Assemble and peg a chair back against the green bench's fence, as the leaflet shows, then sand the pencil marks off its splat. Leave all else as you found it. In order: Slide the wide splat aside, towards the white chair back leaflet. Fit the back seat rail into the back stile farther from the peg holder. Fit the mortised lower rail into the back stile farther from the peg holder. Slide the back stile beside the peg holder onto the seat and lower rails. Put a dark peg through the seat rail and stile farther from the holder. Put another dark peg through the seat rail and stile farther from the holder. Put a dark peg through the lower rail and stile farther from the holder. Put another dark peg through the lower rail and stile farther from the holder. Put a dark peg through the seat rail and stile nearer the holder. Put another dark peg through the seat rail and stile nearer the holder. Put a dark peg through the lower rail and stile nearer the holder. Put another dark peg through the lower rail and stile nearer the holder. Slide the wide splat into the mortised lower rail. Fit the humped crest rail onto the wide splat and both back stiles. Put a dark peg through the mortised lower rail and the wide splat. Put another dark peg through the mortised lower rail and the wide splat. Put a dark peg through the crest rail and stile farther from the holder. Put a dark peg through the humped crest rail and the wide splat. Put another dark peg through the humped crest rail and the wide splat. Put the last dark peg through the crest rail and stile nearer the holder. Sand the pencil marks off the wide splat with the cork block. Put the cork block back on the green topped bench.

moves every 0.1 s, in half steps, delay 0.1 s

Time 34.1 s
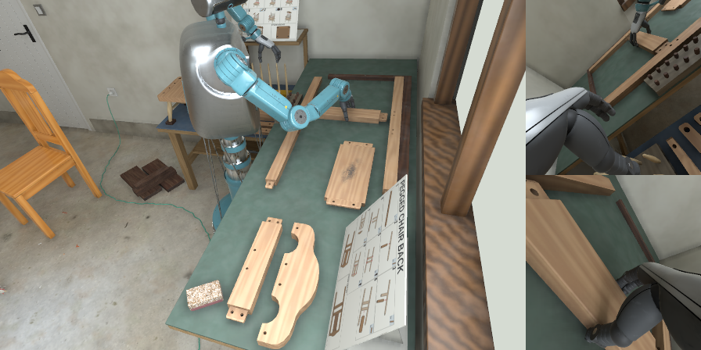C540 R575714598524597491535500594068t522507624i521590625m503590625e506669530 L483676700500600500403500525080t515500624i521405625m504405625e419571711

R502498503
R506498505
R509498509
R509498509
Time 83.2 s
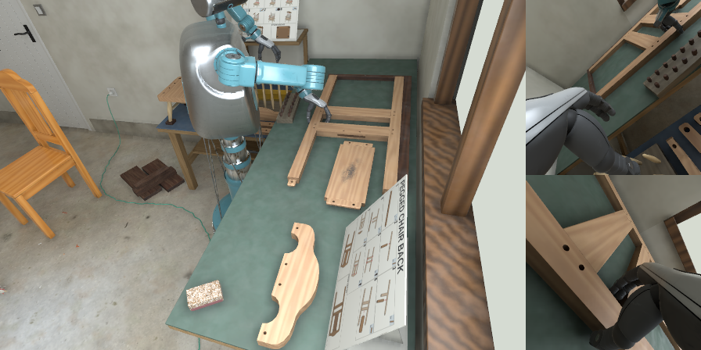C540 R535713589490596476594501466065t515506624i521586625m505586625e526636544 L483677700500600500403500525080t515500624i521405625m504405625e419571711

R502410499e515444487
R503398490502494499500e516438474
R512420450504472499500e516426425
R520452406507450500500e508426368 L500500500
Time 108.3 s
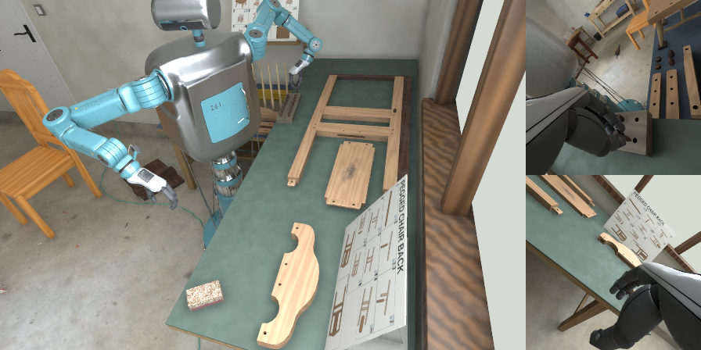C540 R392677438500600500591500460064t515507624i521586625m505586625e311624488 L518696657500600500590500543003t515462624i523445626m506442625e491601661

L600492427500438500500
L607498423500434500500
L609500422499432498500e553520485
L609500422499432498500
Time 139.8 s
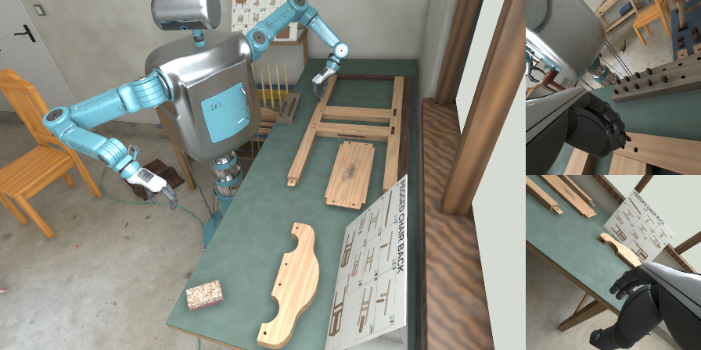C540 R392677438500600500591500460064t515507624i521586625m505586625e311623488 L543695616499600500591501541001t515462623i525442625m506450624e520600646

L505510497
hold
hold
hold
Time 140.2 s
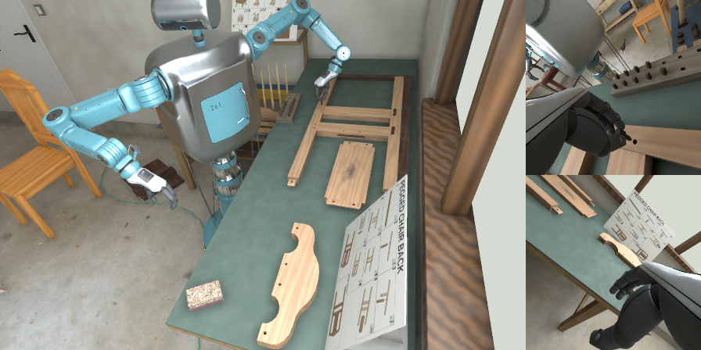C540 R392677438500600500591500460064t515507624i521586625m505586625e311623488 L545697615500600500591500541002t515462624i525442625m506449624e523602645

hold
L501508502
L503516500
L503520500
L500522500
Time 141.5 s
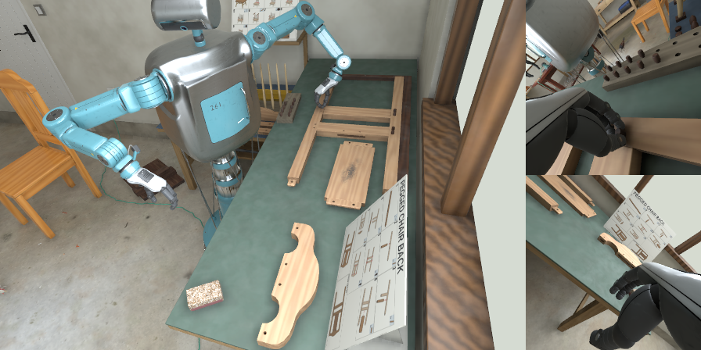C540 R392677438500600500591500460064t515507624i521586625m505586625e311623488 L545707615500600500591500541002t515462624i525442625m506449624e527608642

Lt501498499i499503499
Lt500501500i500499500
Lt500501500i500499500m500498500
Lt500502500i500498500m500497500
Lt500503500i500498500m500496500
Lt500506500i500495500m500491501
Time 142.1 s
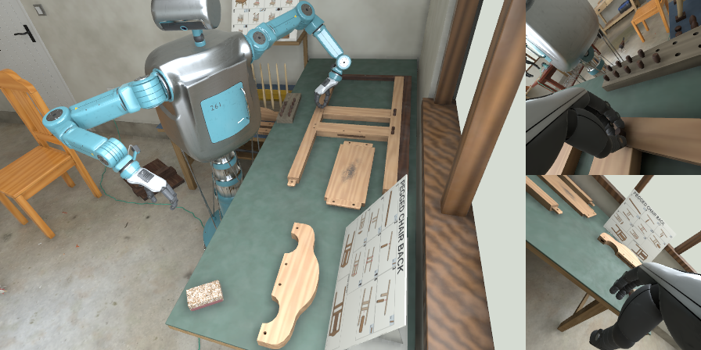C540 R392677438500600500591500460064t515507624i521586625m505586625e311624488 L545707615500600500591500541005t515464624i525439626m506448624e527608642

Lt500506500i499493499m500486501
Li499495500m500486501
Li499499500m500493500
L500496500i499502500m500499500
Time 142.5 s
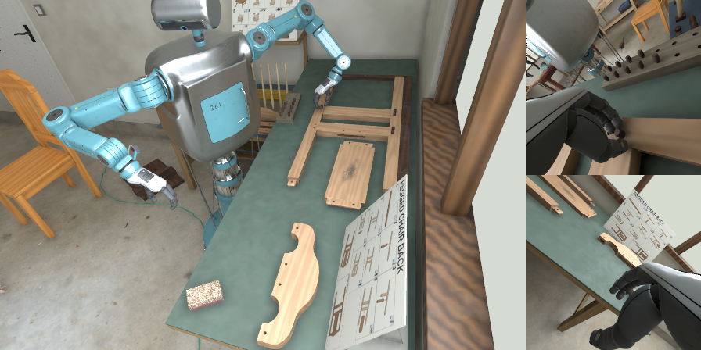C540 R392677438500600500591500460064t515507624i521586625m505586625e311624488 L545707615500600500591500541021t515470624i524433625m506434625e526608642

L498472501m500502500
L492448506m500502500
L463452528
L431470551
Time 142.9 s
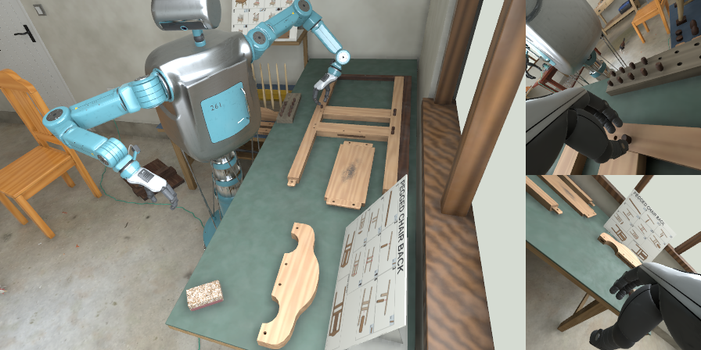C540 R392677438500600500591500460064t515507624i521586625m505586625e311624488 L543700616500600500591500541020t515470624i524435625m506435625e524604644

L411486567
L404494572
L406498571
L414502565500500500500
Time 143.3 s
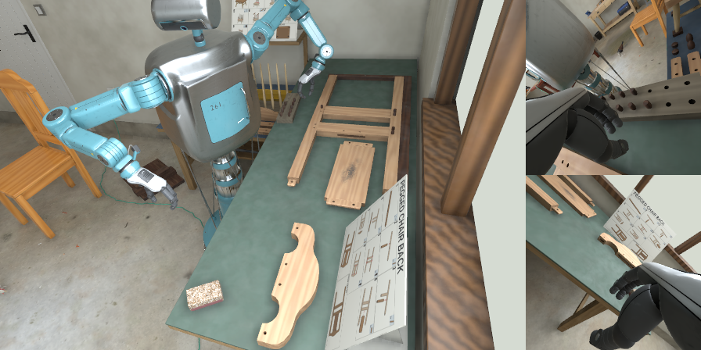C540 R392677438500600500591500460064t515507624i521586625m505586625e311624488 L525697631500600500591500541020t515470624i524435625m506435625e513593649

L435516550
L459528531e485512513
L482522513e492518510
L495510503
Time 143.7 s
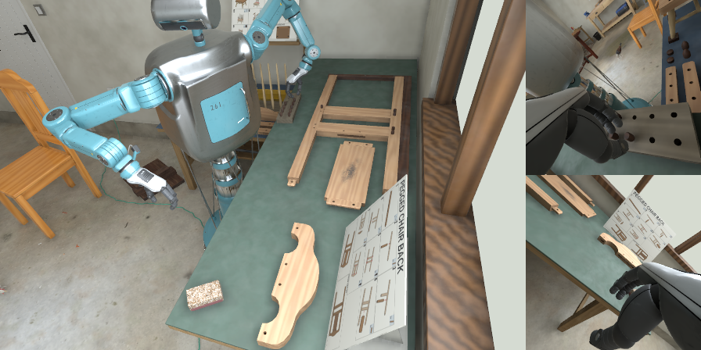C540 R392677438500600500591500460064t515507624i521586625m505586625e311623488 L513701640501600500591500541020t515470624i524435625m506435625e506590653

hold
hold
L503510500
L502520499
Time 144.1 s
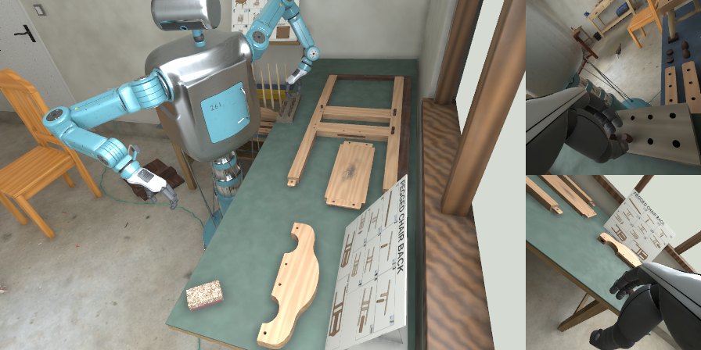C540 R392677438500600500591500460064t515507624i521586625m505586625e311624488 L512702640500600500591500541020t515470624i524435625m506435625e505591653

L502524499
L502520499t500499500i500502500m500502500
L500512500t500497500i500504500m500504500
hold
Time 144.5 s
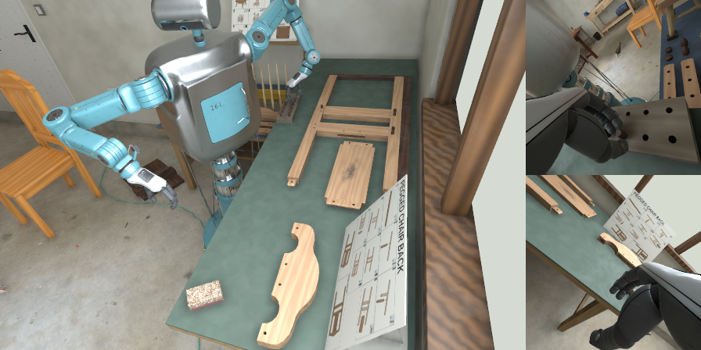C540 R392677438500600500591500460064t515507624i521586625m505586625e311624488 L513706640500600500591500541019t515470624i524436625m506436625e508594653

Lt500497500i500504500m500504500
L500500500t500497500i500504500m500504500
Li500504500m500504500
Lt500497500i500505500m500504500
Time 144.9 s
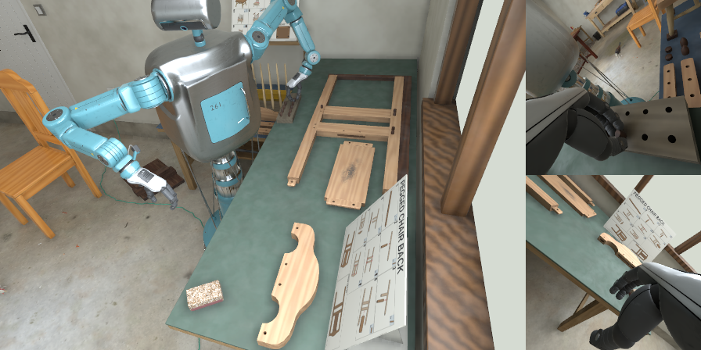C540 R392677438500600500591500460064t515507624i521586625m505586625e311624488 L513707640500600500591500541010t515466624i524441625m506441625e508595653

Lt500497500i500505500m500504500
Lt500501500i500499500m500504500
Lm500505500
Lt501497499i499503499m500501499
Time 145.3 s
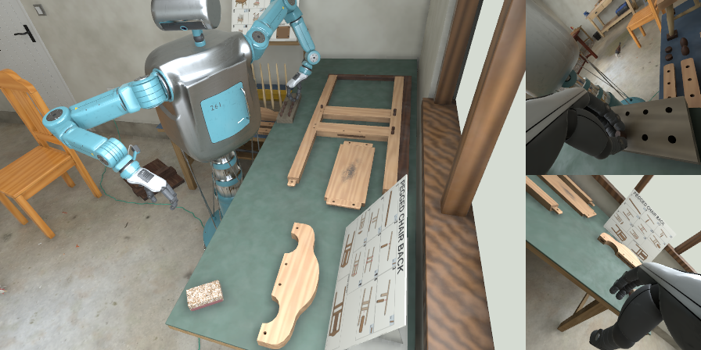C540 R392677438500600500591500460064t515507624i521586625m505586625e311624488 L513707640500600500591500541008t515466624i524443626m506445625e508595653

Lt501489497i499507498m500502498
L500498500
L500482500t501489497i499507498m500502499
L500462500i498508498
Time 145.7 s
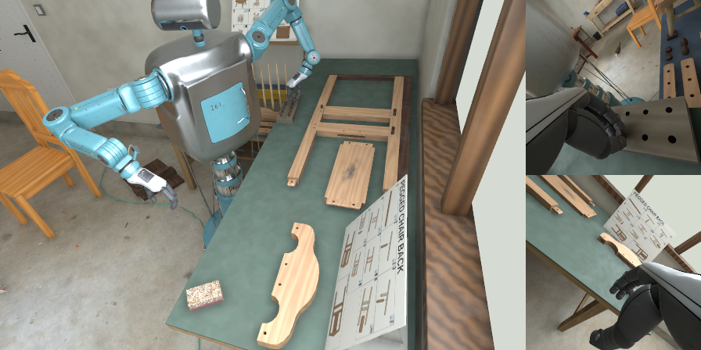C540 R392677438500600500591500460064t515507624i521586625m505586625e311624488 L513706640500600500591500541004t515464624i524443626m506446624e508595653

L502446499t502490497m499503499
L507442493t502490497i498509497
L534454464500498500500t502489496m500504498
L563474434t503487496i498510496
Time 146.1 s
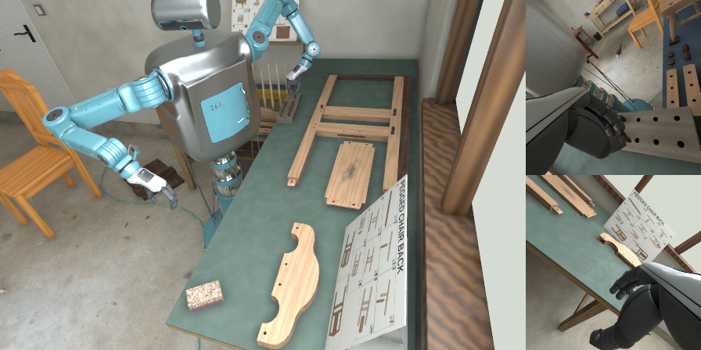C540 R391677438500600500591500460064t515507624i521586625m505586625e311624488 L514695639501600500591499541003t514463624i524443626m506447624e503588653

L581490414t503486496i497511496
L589498408
L588500409
L581502414
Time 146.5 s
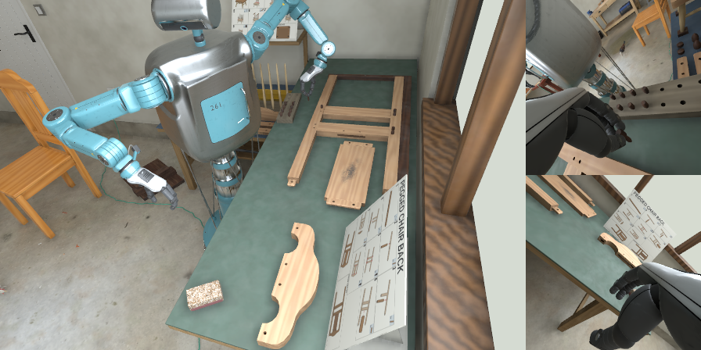C540 R392677438500600500591500460064t515507624i521586625m505586625e311624488 L531693620500600500591500541002t514462624i524443626m507448624e512592650

L560516436
L539528461500500500500t503492497i498511496m500501500
L517522483t503490497
Lt503492497
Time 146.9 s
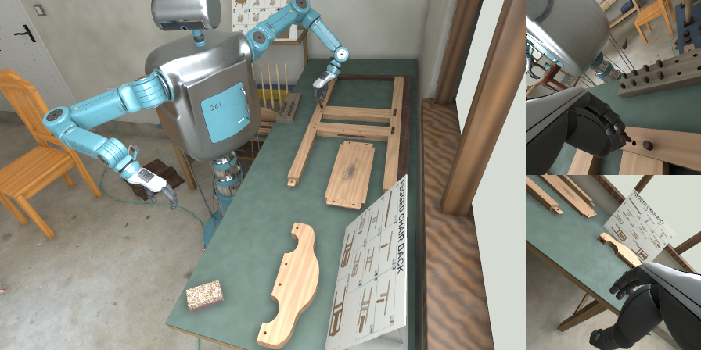C540 R392677438500600500591500460064t515507624i521586625m505586625e311624488 L542696608499600501591500541002t515463624i525443626m507448624e522602645

hold
L500500500
L500502500
L499508498t503490497
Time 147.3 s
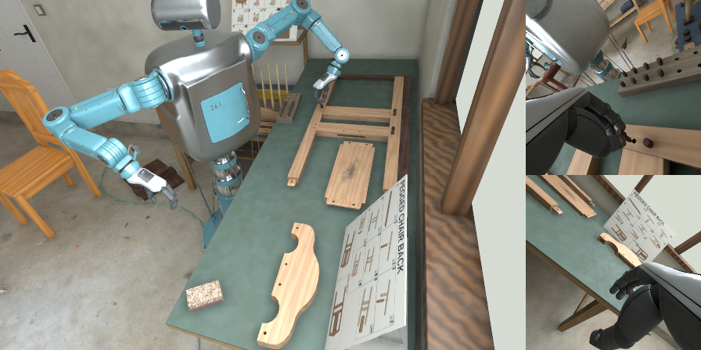C540 R392677438500600500591500460064t515507624i521586625m505586625e311624488 L543697608500600501591500541003t515463624i525444626m507448624e523603644

L496516498
L496520498
L496522498t503489497i496511496
L497524500
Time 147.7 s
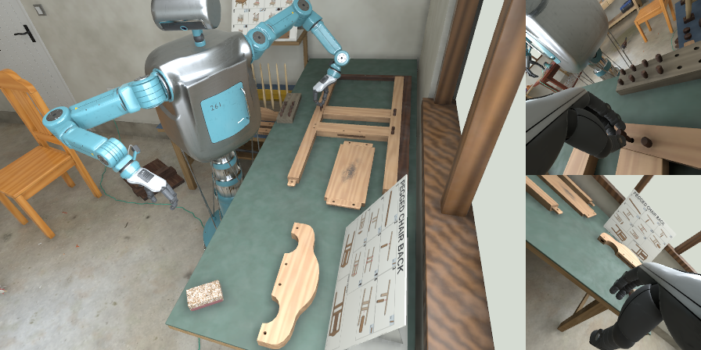C540 R392677438500600500591500460064t515507624i521586625m505586625e311624488 L542700608500600500591500541002t515463624i525444626m507448624e524604644

L500526500t504489496i497512495
L503528500t504488496
L503528500i497513495
L500518500
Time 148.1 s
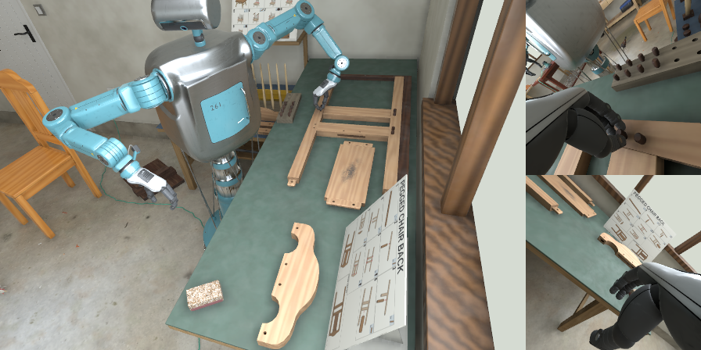C540 R392677438500600500591500460064t515507624i521586625m505586625e311624488 L542706608500600500591500541002t515463624i525444626m507448624e526607642

hold
Lt504486496i497513495
hold
Lt503490497i497510497
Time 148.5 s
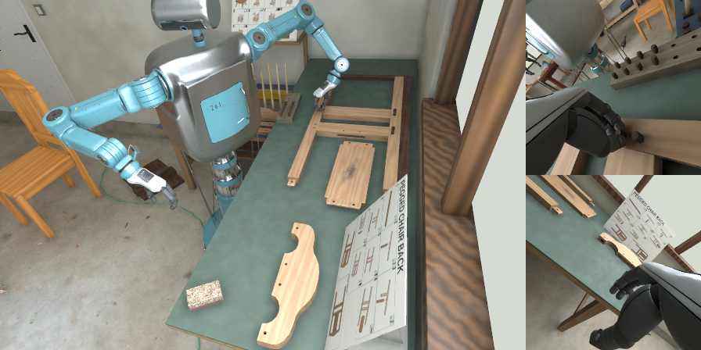C540 R391677438500600500591500460064t515507624i521586625m505586625e311624488 L542707608500600500591500542002t515463624i525444626m507448624e527608642

Lt501497499i498503499
Lt500501500i499499500m500499500
Lt500501500i500499500m500498500
Lt500502500i500498500m500497500
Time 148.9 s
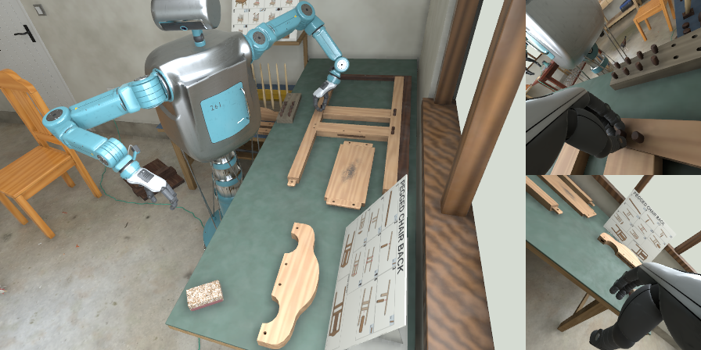C540 R392677438500600500591500460064t515507624i521586625m505586625e311624488 L542707608500600500591500542004t514464624i524442626m506448624e527608642

Lt500502500i500498500m500496501
Lt501506500i500493500m500491501
Lt501507500i500491499m500488501
Lt501505500i499491499m500491501
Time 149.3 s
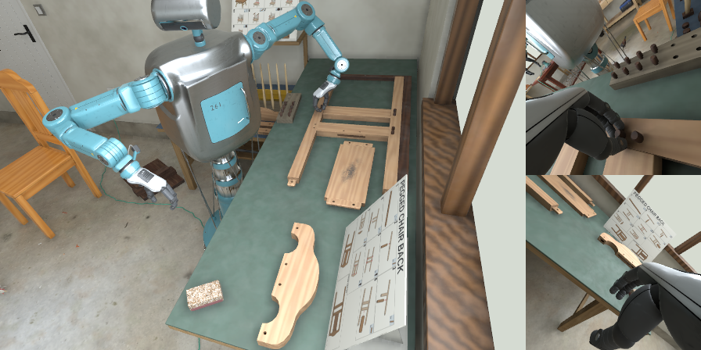C540 R392677438500600500591500460064t515507624i521586625m505586625e311624488 L542707608500600500591500541013t514468624i524439626m506442625e527608642

Lt500501500i499494499m500496501
L500496500i499500500
L500474500t500499500i500503500m500501500
L495452503
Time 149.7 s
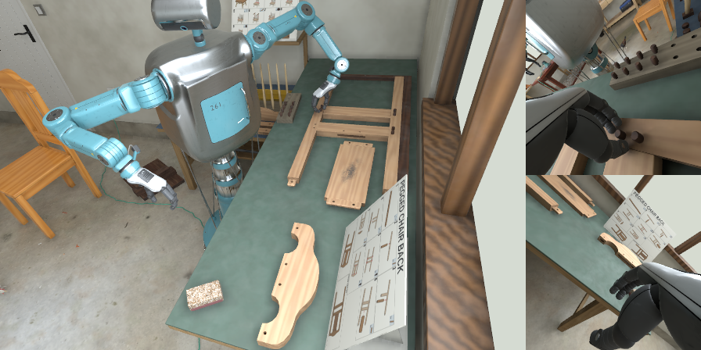C540 R392677438500600500591500460064t515507624i521586625m505586625e311624488 L542707608500600500591500541022t515471624i523433625m506435626e527608642

L466452521
L435466540
L415482552
L404494558
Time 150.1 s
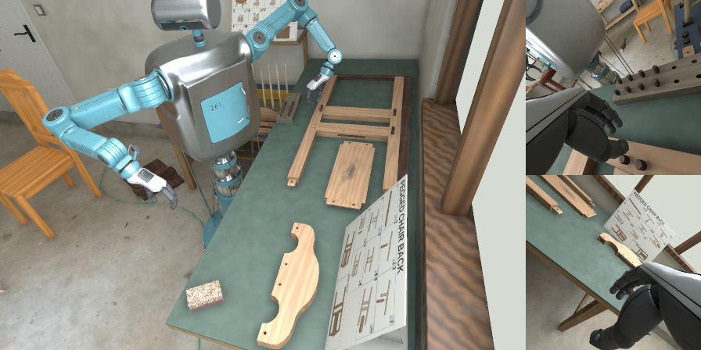C540 R392677438500600500591500460064t515507624i521586625m505586625e311624488 L533698614500600501591499541020t515471624i523436625m506436625e520599646

L400500560498500501500
L402500559
L406498558
L415502552
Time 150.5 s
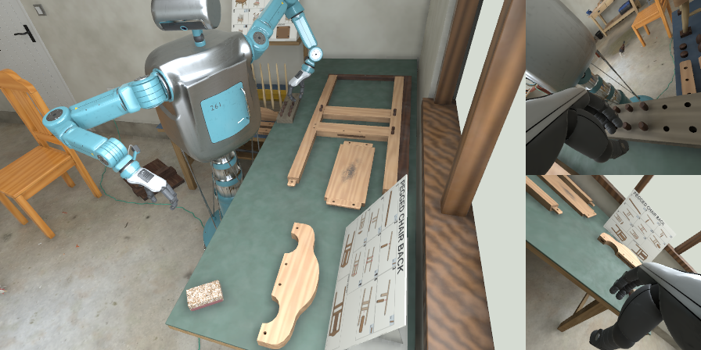C540 R392677438500600500591500460064t515507624i521586625m505586625e311624488 L512698626500600500591500542020t515471624i523436625m506436625e509589651

L439516538
L462528522
L484524511
hold
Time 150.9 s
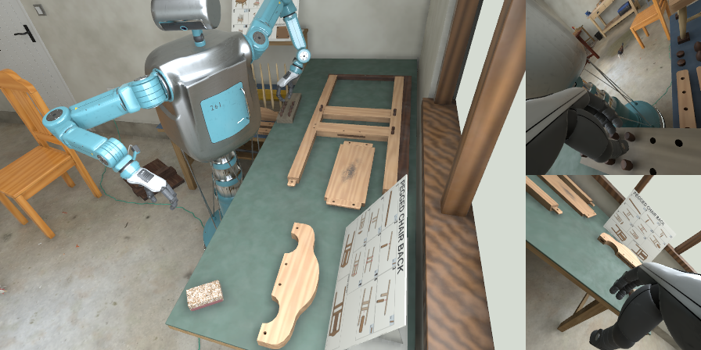C540 R392677438500600500591500460064t515507624i521586625m505586625e311624488 L500701634500600500591500542020t515471624i523436625m506436625e504587652

hold
hold
hold
L500510500
L501518502
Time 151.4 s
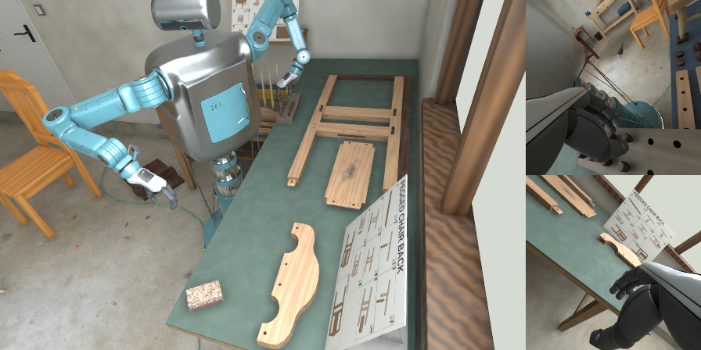C540 R392677438500600500591500460064t515507624i521586625m505586625e311624488 L500702634500600500591500541020t515471624i523436625m506436625e504588652

L503522500
L503522500t500498500i500502500m500503500
Lt500496500i500504500m500505500
L500504500t500496500m500505500
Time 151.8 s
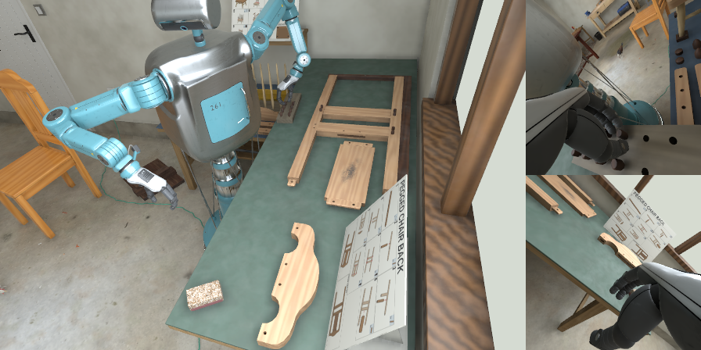C540 R392677438500600500591500460064t515507624i521586625m505586625e311624488 L501706634500600500591500541019t515470624i523436625m506436625e507591652

Lt500496500i500504500m500505500
Lt500496500i500504500m500505500
Lt500496500i500504500m500505500
Lt500496500i500504500m500505500
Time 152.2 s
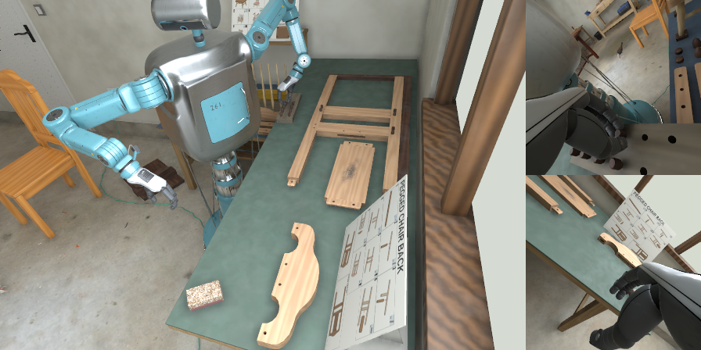C540 R392677438500600500591500460064t515507624i521586625m505586625e311624488 L501707634500600500591500541009t515466624i524441625m506442626e507592652

Lt500499500i500501500m500501500
Lt501494498i499502499m500502498
Lt501487496i499505498m499505497
L500498500t502484494i499507497m499507496
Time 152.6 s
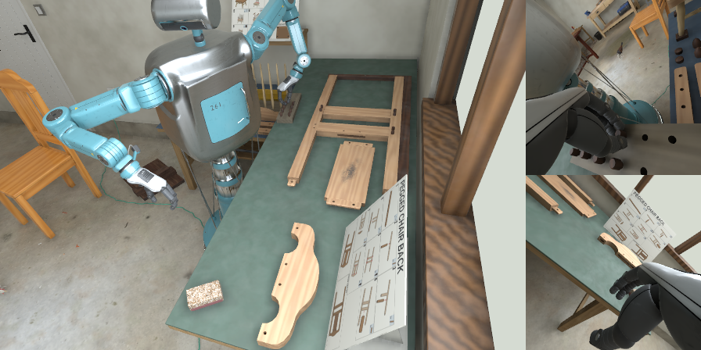C540 R392677438500600500591500460064t515507624i521586625m505586625e311624488 L501707634500600500591500541007t515465625i524442626m507445626e507592652

L500480500i499508497
L500460500i498509497
L502444496i497511496m500502499e472456495
L508438487i497512496m500501500e471452491
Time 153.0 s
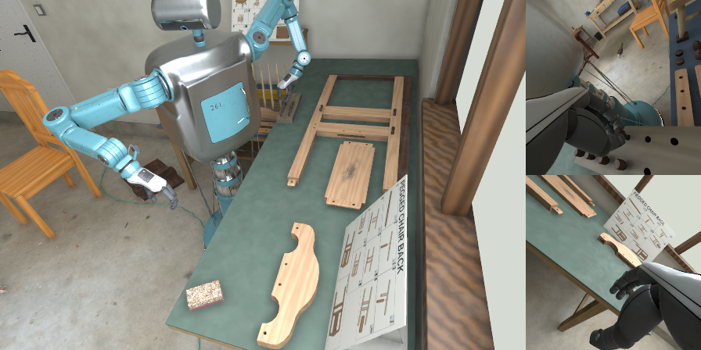C540 R392677438500600500591500460064t515507624i521586625m505586625e311624488 L501703634500600500591500541000t515460623i525441626m506450623e504588652

L529454451e499474488
L553478412e532504487
L567494387e558528486
L571498382
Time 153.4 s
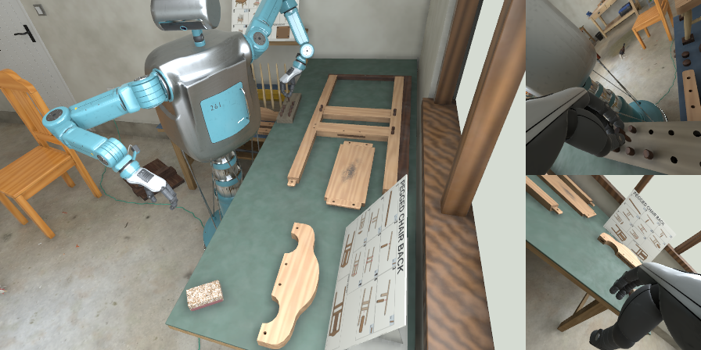C540 R391677438500600500591500460064t515507624i521586625m505586625e311624488 L507693624500600500591500541000t515460623i524441626m506450623e504583650

L570498380
L570500380
L571500385
L565502394t502489496i497513495m501500500
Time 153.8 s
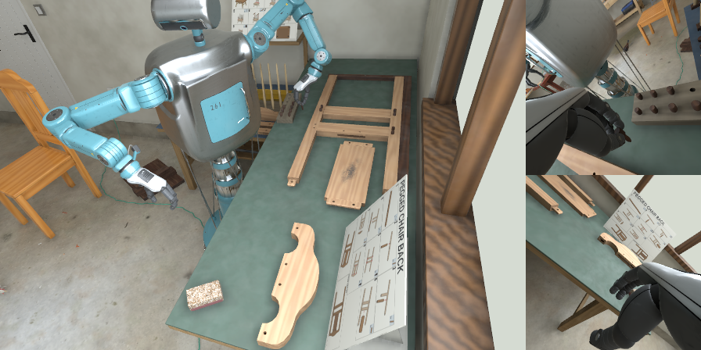C540 R391677438500600500591500460064t515507624i521586625m505586625e311623488 L521693599499600500591500541000t515460623i524441626m506450623e519594646

L548514418
L531528447
L514522475i498512496m500499501
hold
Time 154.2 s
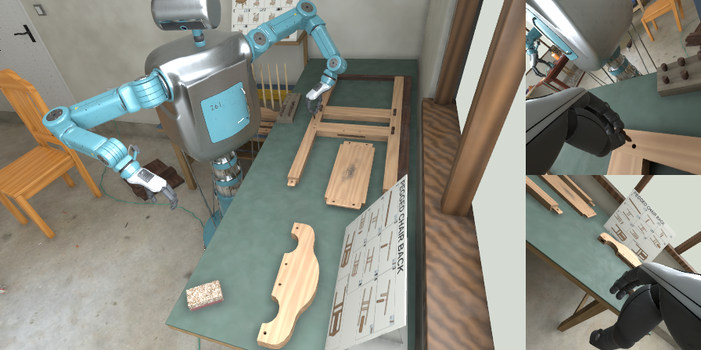C540 R392677438500600500591500460064t515507624i521586625m505586625e311623488 L532695581499600500591501541000t515460623i524441626m506450623e530608639

hold
Li497514494
L500502500
L498510501
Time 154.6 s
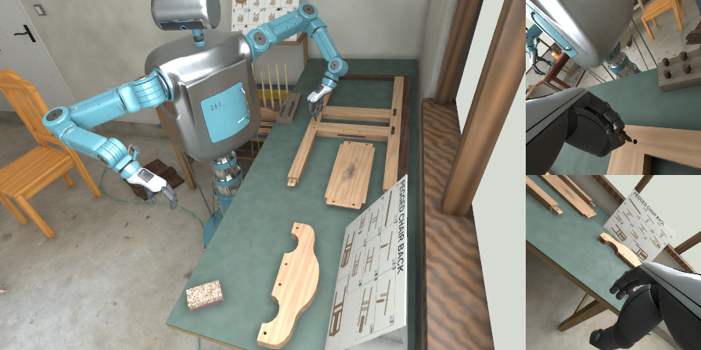C540 R392677438500600500591500460064t515507624i521586625m505586625e311623488 L532696580500600500591500541000t515460623i525441626m506449624e530609638

L496518501i497512495
L496522501
L497522500
L500524500
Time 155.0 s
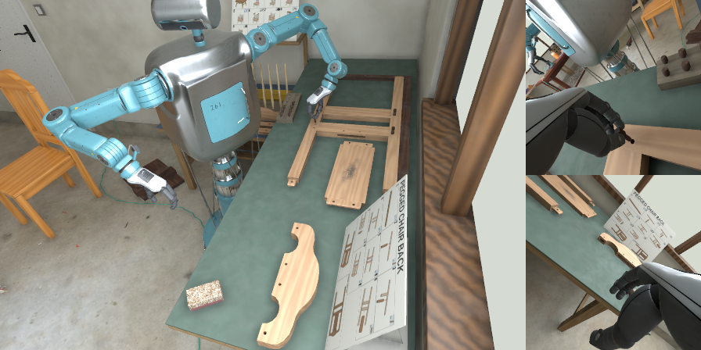C540 R392677438500600500591500460064t515507624i521586625m505586625e311623488 L532700580500600500591500541000t515460623i525441625m506449624e531610638

L501528502i497513495
L503530500
L502528499
L500516500
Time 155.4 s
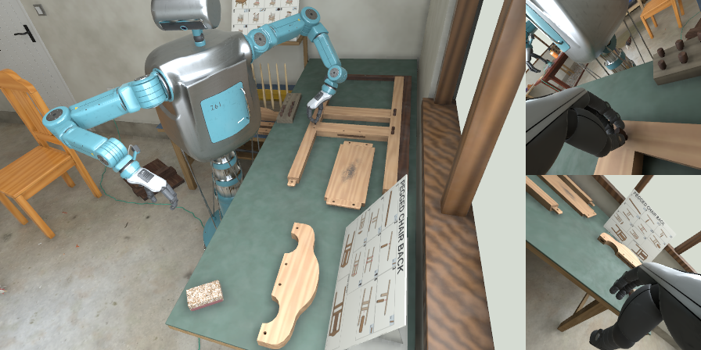C540 R392677438500600500591500460064t515507624i521586625m505586625e311623488 L532705580500600500591500541000t514460623i525442625m506449624e532614636

hold
L498502501
hold
Lt503491497i497510496m500499501
Lt501497499i499503499
